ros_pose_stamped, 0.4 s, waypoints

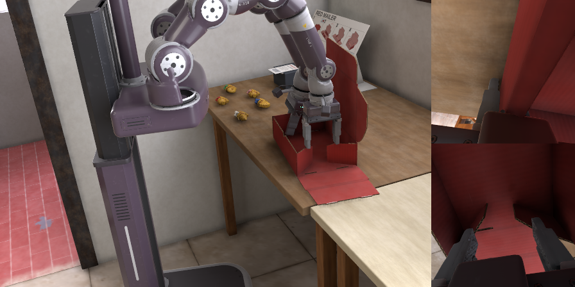R 463 -100 86, -1 0 -100, 100 6 -1, 76. L 410 123 33, -33 4 -94, 6 -100 -7, 14. Base. Camera 122 -1425 754, 2 90 -43, 99 -8 -11
right_pose: {position: {x: 0.4634, y: -0.0996, z: 0.0864}, orientation: {x: -0.686, y: -0.727, z: 0.003, w: 0.005}}
right_gripper: {position: 0.0761}
left_pose: {position: {x: 0.4095, y: 0.1227, z: 0.0331}, orientation: {x: -0.985, y: -0.037, z: 0.164, w: 0.029}}
left_gripper: {position: 0.0138}
base: {forward: 0.0000, left: 0.0000, turn_left: 0.000}

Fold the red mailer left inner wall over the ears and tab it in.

right_pose: {position: {x: 0.4630, y: -0.0976, z: 0.0788}, orientation: {x: -0.687, y: -0.726, z: 0.001, w: 0.006}}
right_gripper: {position: 0.0759}
left_pose: {position: {x: 0.4076, y: 0.1235, z: 0.0181}, orientation: {x: -0.981, y: -0.044, z: 0.188, w: 0.035}}
left_gripper: {position: 0.0122}
base: {forward: 0.0000, left: 0.0001, turn_left: 0.000}
